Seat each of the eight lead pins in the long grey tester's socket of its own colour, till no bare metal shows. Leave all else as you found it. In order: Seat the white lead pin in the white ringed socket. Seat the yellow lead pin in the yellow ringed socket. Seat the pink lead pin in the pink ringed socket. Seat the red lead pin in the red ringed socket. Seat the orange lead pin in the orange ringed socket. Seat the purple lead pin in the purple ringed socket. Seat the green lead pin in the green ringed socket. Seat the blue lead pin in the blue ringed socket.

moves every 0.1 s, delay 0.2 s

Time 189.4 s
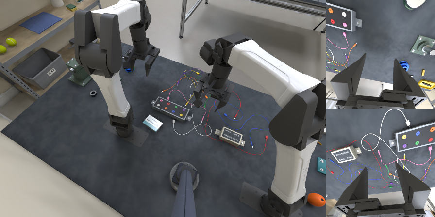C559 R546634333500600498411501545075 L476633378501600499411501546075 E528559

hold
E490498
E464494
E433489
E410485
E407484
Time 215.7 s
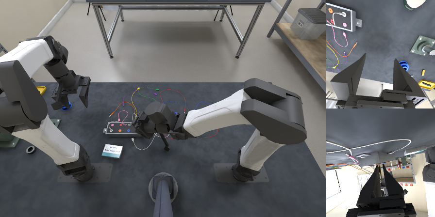C554 R469648329418549529469505405012 L409634347501600500400501500075 E500554

hold
R499491500502499500500
hold
hold
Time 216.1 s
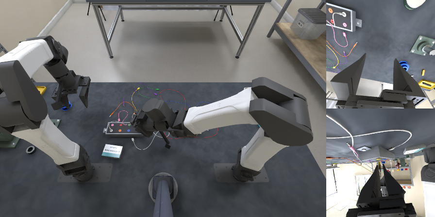C554 R470646329419551529471508405012 L409634347501600500400501500075 E500554

R497498501499502500500
R498504502497504499500
R498506501496505499500
R498507500
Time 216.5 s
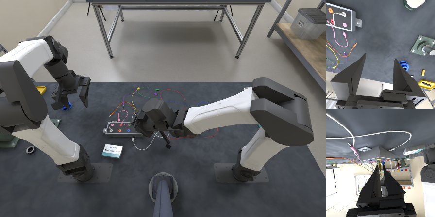C554 R470646329420552529470508405012 L409634347501600500400501500075 E500554

R499506500498502499500
hold
hold
R499502500499500500488
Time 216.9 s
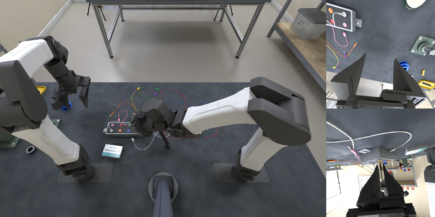C554 R470647329421553531467505406012 L409634347501600500400501500075 E500554

R500501500
hold
R499501499500500500500
hold
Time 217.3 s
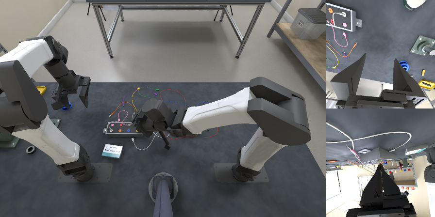C554 R470647329421553530467505406004 L409634347501600500400501500075 E500554

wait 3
R510518496498500495500
R519535492496500490500
R526546489494500486500
R533555487492500482500
R540564483491500478500
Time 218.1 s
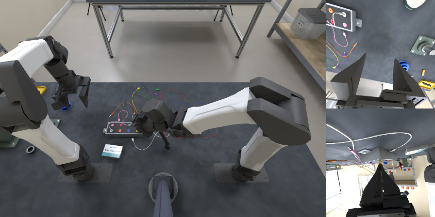C554 R470648329421553531467505406003 L409634347501600500400501500075 E500554

R545571481490500475500
R547571482489500474500
R547567482
hold
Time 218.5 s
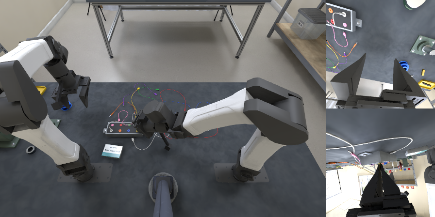C554 R470649329420552531467505406003 L409634347501600500400501500075 E500554

hold
R524536490494500486510
R506509497499500497509
R500500500500500501500
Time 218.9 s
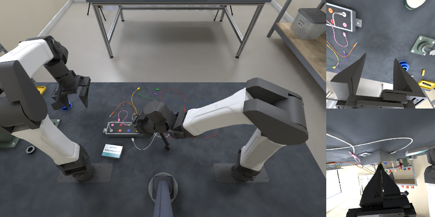C554 R471650329421553530467505406013 L409634347501600500400501500075 E500554

R501501499
R502503497
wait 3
R502491498499500500500
R502479499498500501500
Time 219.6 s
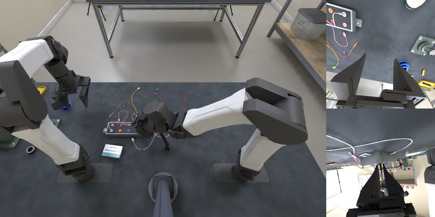C554 R470649329420551531467505406012 L409634347501600500400501500075 E500554

R504464499494502499500
R505455502488504496500
R511463508480509490500
R518481513472513483505
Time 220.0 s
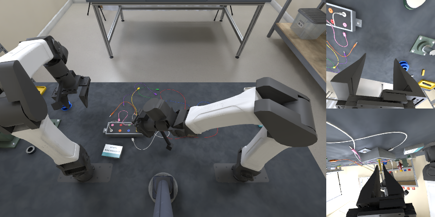C554 R472642329423556529466500406012 L409634347501600500400501500075 E500554

R523496514466518480500
R523505514463521479500
R523510512462523479500
R522510510462524479500
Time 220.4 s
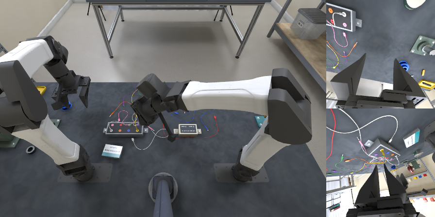C554 R478638333441579517447478418017 L409634347501600500400501500075 E500554

R521509510463525480500
R521507511464527480500
R521506511464528480500
R520506511465529481500
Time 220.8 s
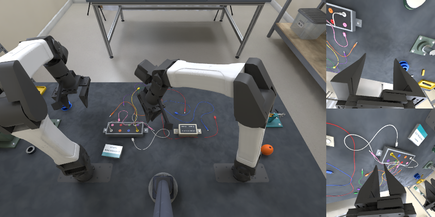C554 R486641336463593492421465450017 L409634347501600500400501500075 E500554

R518508510467528482500
R515511509470526483500
R509514508475521486500
R505515506481517489500
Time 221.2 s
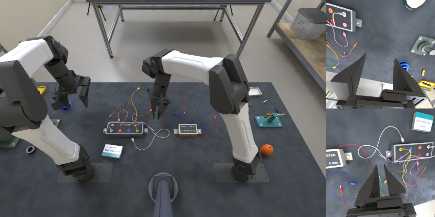C554 R492643339477591466404473491017 L409634347501600500400501500075 E500554

R504516502486512492500
R504515499490508494500
R502511499
hold
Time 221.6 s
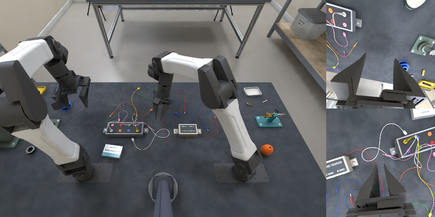C554 R494648340481586454402483509017 L409634347501600500400501500075 E500554

R501504499497502498500
hold
hold
R500501499501496500497
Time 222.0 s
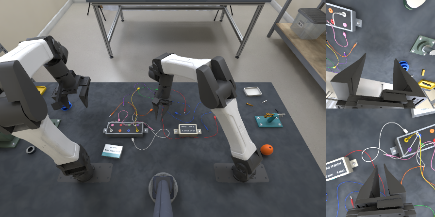C554 R494649340481586453402484511017 L409634347501600500400501500075 E500554

R498499497504490501500
R496498497509481502500
R492500494514472503500
R488503493518464505500
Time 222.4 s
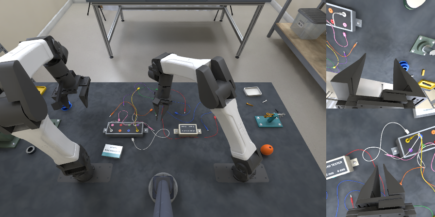C554 R494648339484588455401483501014 L409634347501600500400501500075 E500554

R485506494520459506500
R484508495520456505500
R483508495519455504500
R485509494517457501500
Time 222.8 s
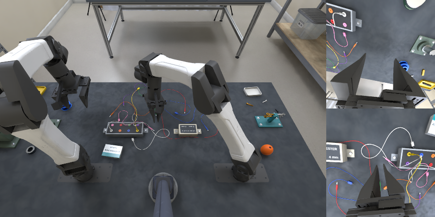C554 R490649337495596471413481455014 L409634347501600500400501500075 E500554

R486509494515460500500
R490513495510467497500
R493516496506475495500
R496517497502484494500
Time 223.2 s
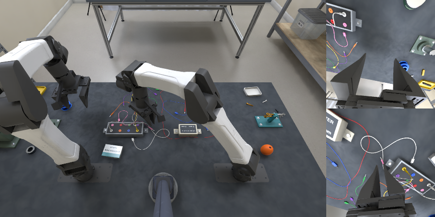C554 R486651335504599488443492418014 L409634347501600500400501500075 E500554

R499514498501490495500
R500509498500495497500
hold
hold
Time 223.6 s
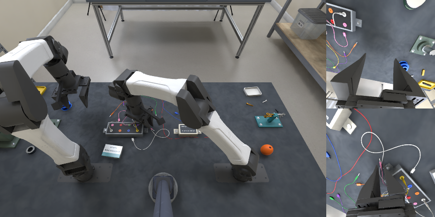C554 R485655334510599491455496411014 L409634347501600500400501500075 E500554

hold
R499502500500503500500
R499501500500508502500
R499503499500511502500
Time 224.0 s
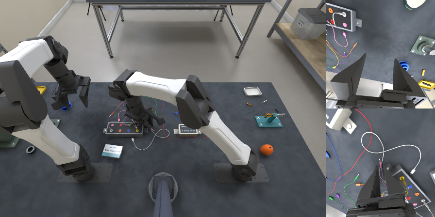C554 R485655334510599491454496411014 L409634347501600500400501500075 E500554

R500504499500513501500
R500501501500512501500
R500499503500510502500
R500500505501507502500
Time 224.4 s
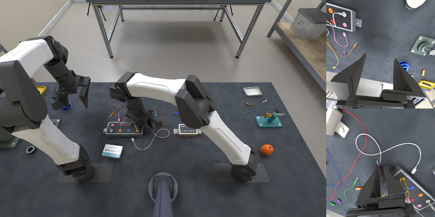C554 R485657333509599489444495418015 L409634347501600500400501500075 E500554

R500502505500506501493
R500505504497510499500
R501508504494517497500
R501509505489527495500
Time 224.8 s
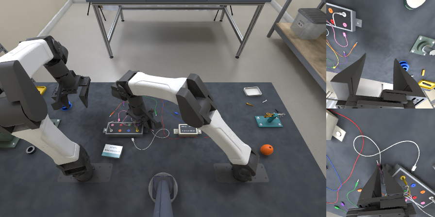C554 R484657333507599486438493422005 L409634347501600500400501500075 E500554

R502509503485535494500
R504511504483541492500
R506511504482542490500
R504506505483540492500
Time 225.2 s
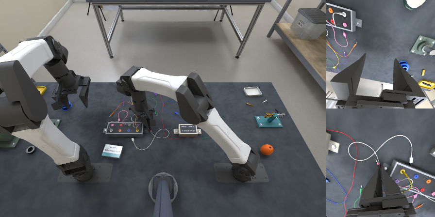C554 R484656332502595469414485450005 L409634347501600500400501500075 E500554

R500499504485536494500
R498497503486531496500
R497496503489525496500
R498497504492519497500
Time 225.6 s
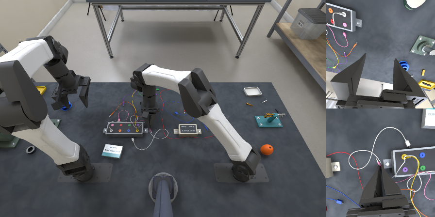C554 R484657334492587452401487494005 L409634347501600500400501500075 E500554

R498498505494514498500
R499501504497510499500
R499505504499507499494
R499506504
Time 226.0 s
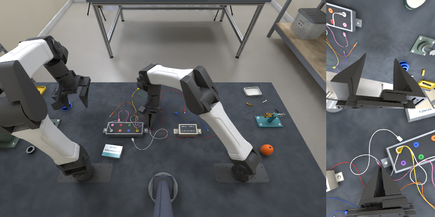C554 R484657334486582445401492513005 L409634347501600500400501500075 E500554

R499507504501502500500
hold
hold
hold
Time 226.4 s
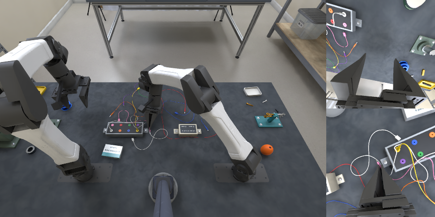C554 R483656334484581443402492517000 L409634347501600500400501500075 E500554

hold
R500504502501500500516
R499499501500500500500
hold
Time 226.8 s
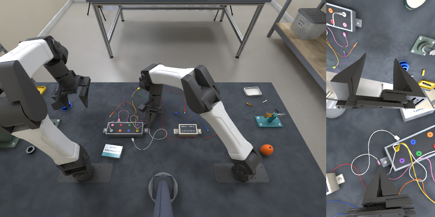C554 R483656334483581444402492517011 L409634347501600500400501500075 E500554

R499499502
hold
R499500501
hold
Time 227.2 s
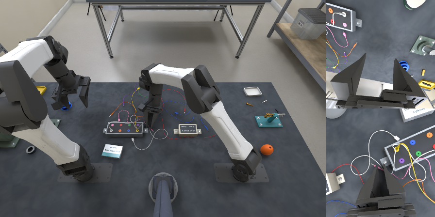C554 R483656334484581444402492517016 L409634347501600500400501500075 E500554

hold
hold
hold
hold
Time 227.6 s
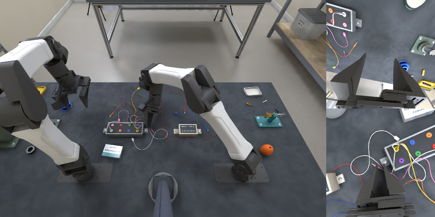C554 R483656334484581444402492517016 L409634347501600500400501500075 E500554

hold
hold
R500495500504495501500
R500490499509488502500
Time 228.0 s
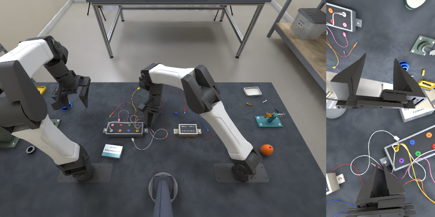C554 R483656334484581444402492517016 L409634347501600500400501500075 E500554

R502490499515479502500
R503492497519473503500
R501494498521469503500
R499495500522469504500
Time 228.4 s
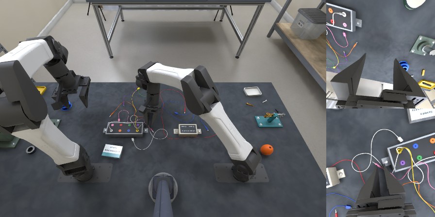C554 R484655333492587452401490497016 L409634347501600500400501500075 E500554

R499496502520471504500
R501498501517475503500
R501501500512482502500
R502504499508488501500
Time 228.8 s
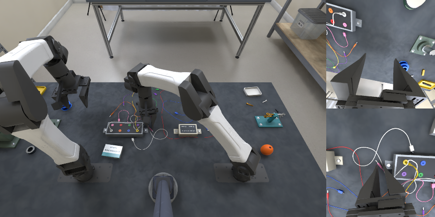C554 R485656333503596471408492462016 L409634347501600500400501500075 E500554

R502508499504494499500
R502511499500498498492
R501506499495507499500
R500504499489517499500
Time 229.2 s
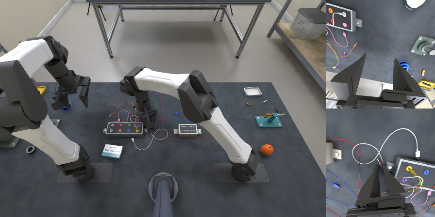C554 R485658333506597477411495454014 L409634347501600500400501500075 E500554

R501505498482528497500
R503507499477535495500
R502505501478534496500
R500503503482530497500
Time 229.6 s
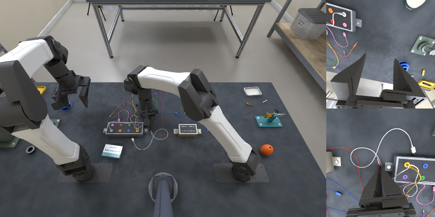C554 R485658332499592461403490480006 L409634347501600500400501500075 E500554

R499501503487523498500
R499499503491517499500
R501503504495511499500
R502507505499506498494
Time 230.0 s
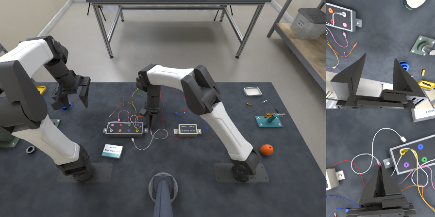C554 R485657333487584447401492511006 L409634347501600500400501500075 E500554

R502509506
R502511506504501498500
hold
hold
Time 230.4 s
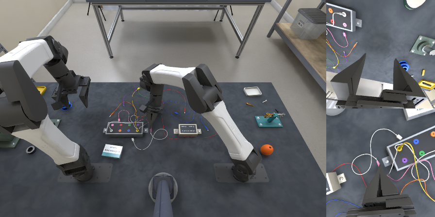C554 R485657334484582446402492516000 L409634347501600500400501500075 E500554

hold
hold
hold
R502504502501500499516
R501499502500500500500
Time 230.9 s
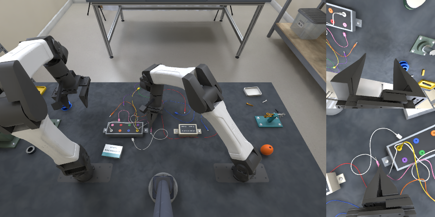C554 R485657334484582446402492517000 L409634347501600500400501500075 E500554

R500498501
hold
R502501503
hold
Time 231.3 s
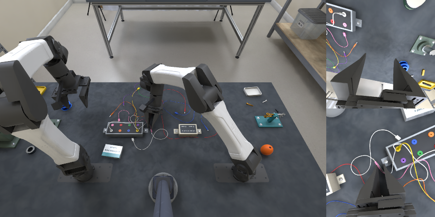C554 R484656333483581444402492517016 L409634347501600500400501500075 E500554

hold
hold
hold
hold
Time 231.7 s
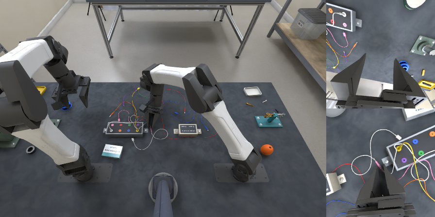C554 R485656334484582445402492517016 L409634347501600500400501500075 E500554

hold
hold
hold
hold
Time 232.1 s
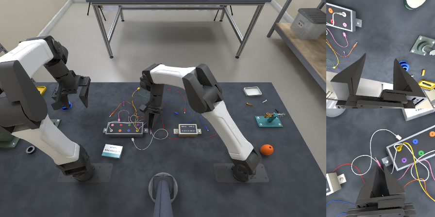C554 R485656334484582445402492517016 L409634347501600500400501500075 E500554

hold
hold
hold
hold
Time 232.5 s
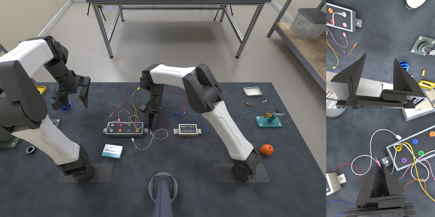C554 R485656334484582445402492517016 L409634347501600500400501500075 E500554

hold
R501498498501497500500
R502497494501495499503
R505502491500493497500
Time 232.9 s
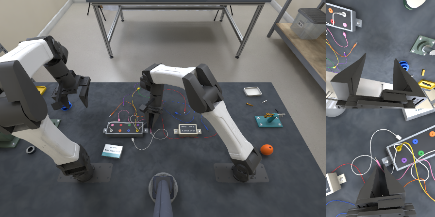C554 R484656333484582445402492517016 L409634347501600500400501500075 E500554

R505510488499493496500
R503513491500494497500
R501514495
R503517499501497498500
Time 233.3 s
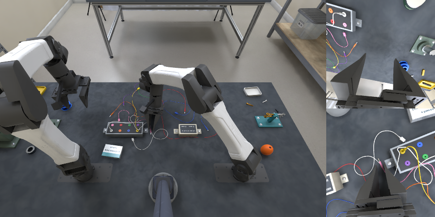C554 R486657331489582444401494511019 L409634347501600500400501500075 E500554

R505521500502497497481
R506522500
R506523501
R506523500502497496500
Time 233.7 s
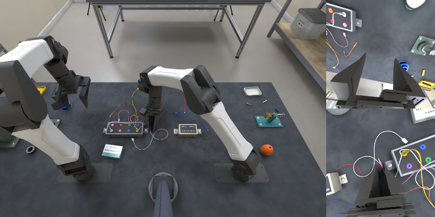C554 R485657331489582444401493510006 L409634347501600500400501500075 E500554

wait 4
R502502500505497501500
R498481501507497506500
R495460502513495512500
R491442505520492518500
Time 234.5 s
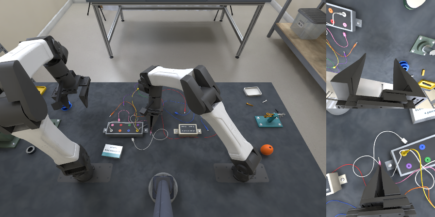C554 R485657331488582444401493510003 L409634347501600500400501500075 E500554

R483430507527486524500
R475432507532480526500
R465460504532473523500
R457489502532469519500
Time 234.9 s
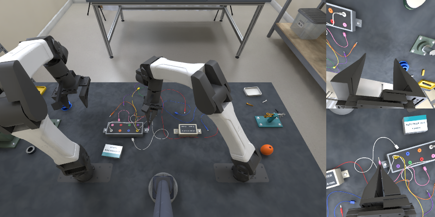C554 R482640332476589461404473496003 L409634347501600500400501500075 E500554

R456502501534469519500
R456502502535471521500
R458500504537473524500
R460497505537475525500
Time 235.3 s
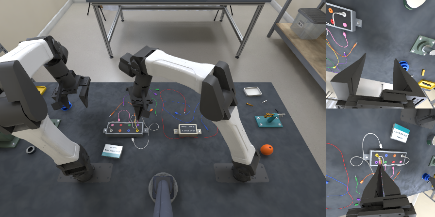C554 R468635333463592485421461453003 L409634347501600500400501500075 E500554

R459496505537478526500
R458495505537480526500
R461497504536483524500
R467500502532486522500
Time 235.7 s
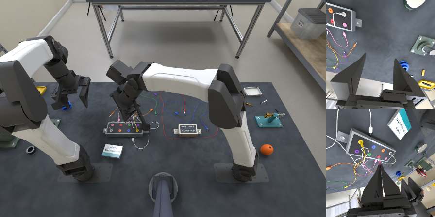C554 R454637335440579508450470419003 L409634347501600500400501500075 E500554

R477504500525490517500
R486507498518493513500
R493512498512495508500
R497514498507497504500
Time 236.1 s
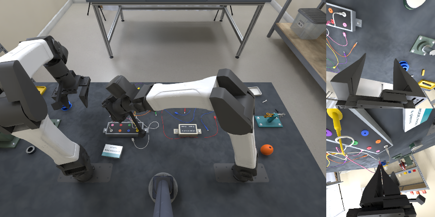C554 R444640336422558521468491406003 L409634347501600500400501500075 E500554

R499511499
R499508499502499500500
hold
hold
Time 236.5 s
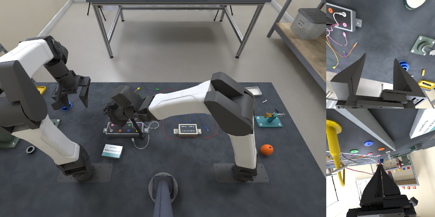C554 R443642336418552523471497404003 L409634347501600500400501500075 E500554

R501512498499500499500
R502515499497501499500
R503519498497501498500
R504521496497501497500
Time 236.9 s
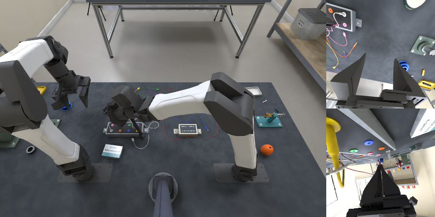C554 R443643336418552523471496404003 L409634347501600500400501500075 E500554

R504519498497501496500
R504520498496501494500
R502521497
hold
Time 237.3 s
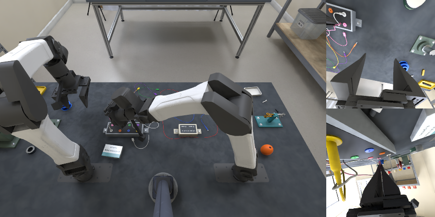C554 R443645336418552523470495405003 L409634347501600500400501500075 E500554

R503521498
R503521498
R503521498497501495500
R502521497
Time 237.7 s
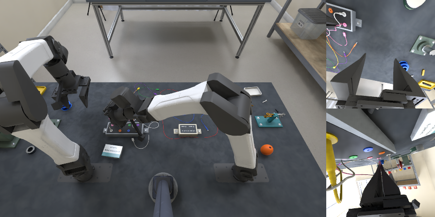C554 R442645336418553523470494405003 L409634347501600500400501500075 E500554

hold
hold
R509525495499499493500
R516531493500499491500
